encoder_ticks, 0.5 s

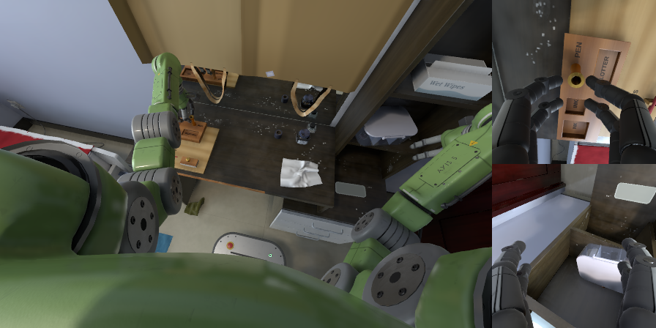R joints 32 -7 71 70 129 125 -1, 512 -504 295, 39 -39 -84, -11 88 -46, 126, tips 18 -74 147, 18 74 147, -18 74 147, -18 -74 147. L joints 22 34 39 17 35 -109 18, 613 413 90, 0 1 -100, -100 -8 0, 30, tips 19 23 147, 18 -23 147, -18 -23 147, -18 24 147. Torso joints 706. Base. Camera 95 14 772, 44 10 -89, 22 -98 0
2415,1964,2855,2842,3517,3472,2033,126,18,-74,147,18,74,147,-18,74,147,-18,-74,147,2298,2437,2493,2239,2443,809,2250,30,19,23,147,18,-23,147,-18,-23,147,-18,24,147,706,0,0,2048

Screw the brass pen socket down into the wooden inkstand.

2415,1964,2855,2842,3517,3472,2033,126,18,-74,147,18,74,147,-18,74,147,-18,-74,147,2300,2423,2519,2221,2443,815,2376,30,19,23,147,18,-23,147,-18,-23,147,-18,23,147,706,0,0,2048
